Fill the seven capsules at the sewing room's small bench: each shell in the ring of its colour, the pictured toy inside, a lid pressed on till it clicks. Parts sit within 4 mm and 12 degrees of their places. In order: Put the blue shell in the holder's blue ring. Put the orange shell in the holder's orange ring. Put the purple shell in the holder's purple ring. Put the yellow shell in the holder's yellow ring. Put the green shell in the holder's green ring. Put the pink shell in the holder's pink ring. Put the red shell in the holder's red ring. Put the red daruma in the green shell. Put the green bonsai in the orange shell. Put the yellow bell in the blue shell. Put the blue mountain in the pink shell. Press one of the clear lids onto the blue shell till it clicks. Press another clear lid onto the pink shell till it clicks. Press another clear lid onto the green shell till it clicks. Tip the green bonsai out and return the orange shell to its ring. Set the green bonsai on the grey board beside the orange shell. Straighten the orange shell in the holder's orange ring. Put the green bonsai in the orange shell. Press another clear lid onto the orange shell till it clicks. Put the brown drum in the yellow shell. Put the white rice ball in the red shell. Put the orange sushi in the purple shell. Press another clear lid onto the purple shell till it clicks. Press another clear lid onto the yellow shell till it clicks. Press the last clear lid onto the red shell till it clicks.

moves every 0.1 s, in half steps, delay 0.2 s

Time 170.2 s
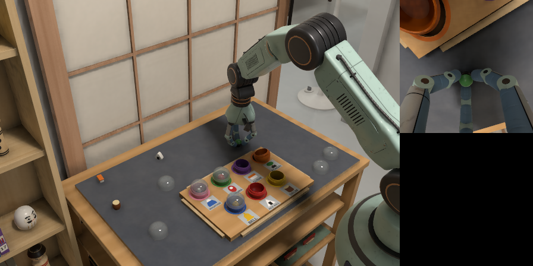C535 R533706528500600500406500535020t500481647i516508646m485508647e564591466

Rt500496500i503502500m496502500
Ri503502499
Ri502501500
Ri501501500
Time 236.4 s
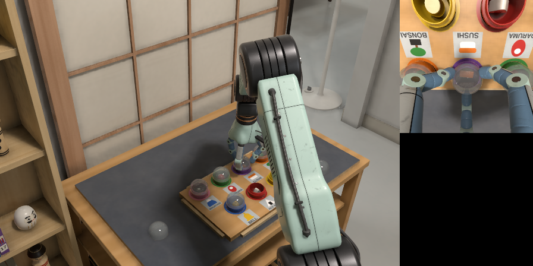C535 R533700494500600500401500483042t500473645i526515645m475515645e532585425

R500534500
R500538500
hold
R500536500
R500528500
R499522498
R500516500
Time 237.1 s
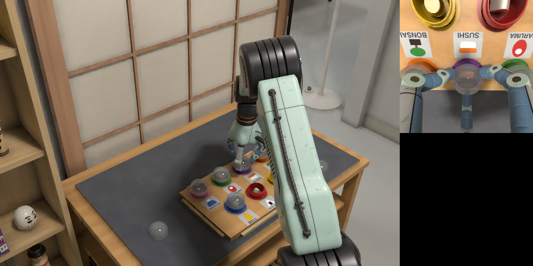C535 R533700494500600501401500483042t500473645i526515645m475516645e532586425

R500512500
hold
hold
R500508500t500527487i467481480m533480480
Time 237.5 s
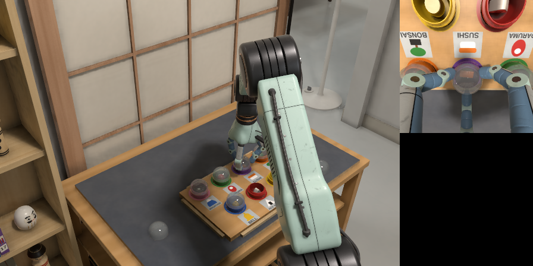C535 R533700494500600500401500483042t500473645i526515645m475515645e532585425

R500504500t500521491i473485486m526484486
R500500500t500517494i478487490m522487490
R500494500t500514495i481489492m518489492
R500486500t500512496i484491494m516490494
R500482500t500511497i486492495m514492495
R502488499i487493495m513493495
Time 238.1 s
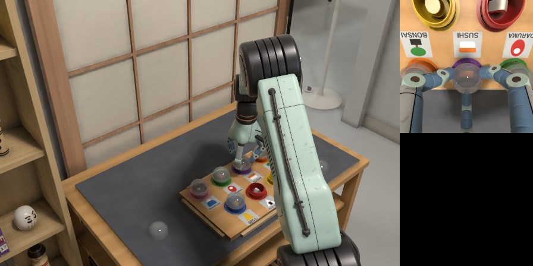C535 R533699494500600500401500483042t500472646i526515645m474515646e532585424

Rt500510497i488493496m512493496
R500498500i489494496
Rt500509497m511494496
hold
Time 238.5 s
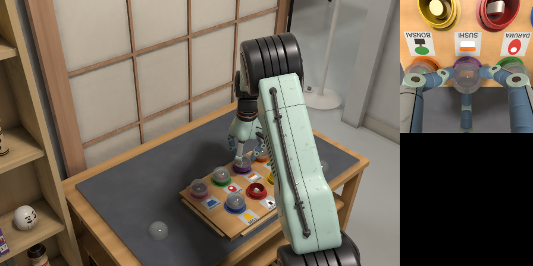C535 R533697494500600500401500483043t500471646i526515646m474515646e532584423

R500502500t500508497i491495497m510495496
R498508501t500507498i493495498m508495497
R494512502t500506498i494496498m507496498
R496512501t500505498m506496498
R498510501i494497498
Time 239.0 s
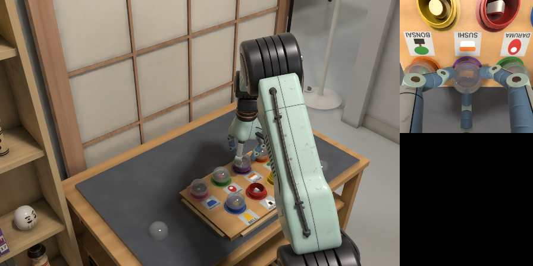C535 R533697494500600500401500483044t500471646i527515646m474516646e532584423

R500508500t500504498i495497498m505497498
R500506500t500504499
Ri495497499
Ri496497499m505497499
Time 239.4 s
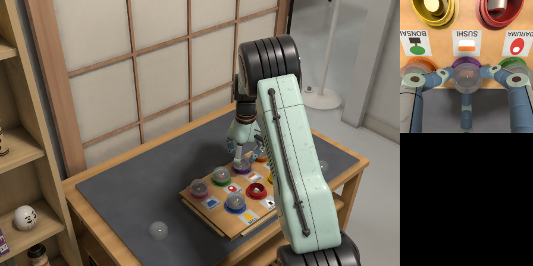C535 R533699494500600500401500483045t500471646i527515646m473516646e532585424

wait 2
R500504500t500502499i498499499m502499499
Rt500500499i499500500m500500499
Rt500498500i502501500m498501500
Rt500496500i504502500m496502500
Rt500491501i507504501m493504501
Rt500491501i506504501m493504501
Rt500495500m496502500
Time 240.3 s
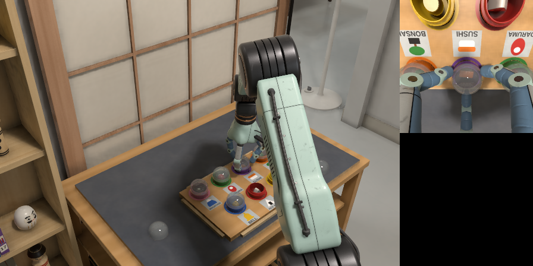C535 R533700494500600500401500483054t500466646i531518646m469518646e532586425

Rt500498500i501501500
R500498500
R500496500
R500492500
R500488500
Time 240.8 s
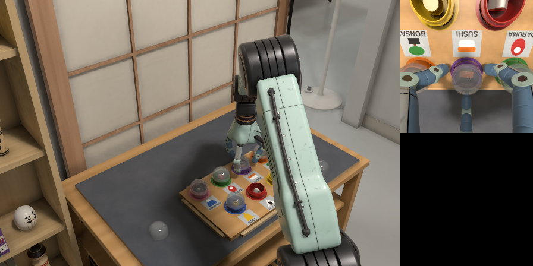C535 R533700494500600500401500483064t500460647i534520647m465520646e532585424

R504478499
R508464499m500500501
R523460500
R549464502
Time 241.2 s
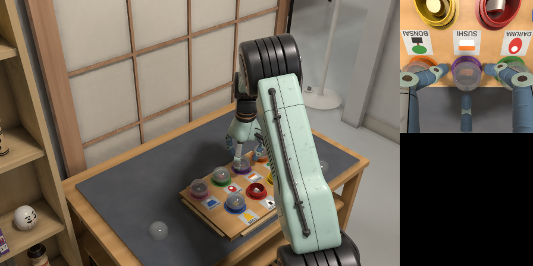C535 R533697494500600500401500483064t500460647i534520647m465520646e532584423

R573476502
R590488502
R598496502
R601498503
